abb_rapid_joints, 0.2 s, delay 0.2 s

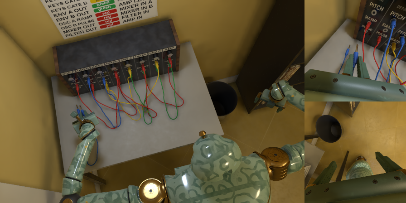R joints 74 85 -75 114 -127 94 -136, 414 -434 802, 0 -1 -100, -66 -75 1, 110. L joints 92 89 -86 115 61 -59 -106, 562 491 924, 74 19 -64, 25 -97 0, 12. Torso joints 218. Base. Camera 34 194 2227, 36 -3 -93, -23 -97 -6
T_ROB_R: MoveAbsJ [74.2,84.7,-75.0,114.4,-126.8,93.7,-136.3], vmax, fine, tool0;
T_ROB_R: g_MoveTo 110.0;
T_ROB_L: MoveAbsJ [92.3,88.9,-85.5,115.4,61.4,-58.6,-105.5], vmax, fine, tool0;
T_ROB_L: g_MoveTo 12.1;
Set_torso [218.2];
Set_base [0.0,0.0,0.0];

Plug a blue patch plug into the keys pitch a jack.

T_ROB_L: MoveAbsJ [96.9,82.7,-78.9,117.1,73.4,-69.2,-109.4], vmax, fine, tool0;
T_ROB_L: g_MoveTo 0.4;
Set_base [0.1,0.0,0.0];
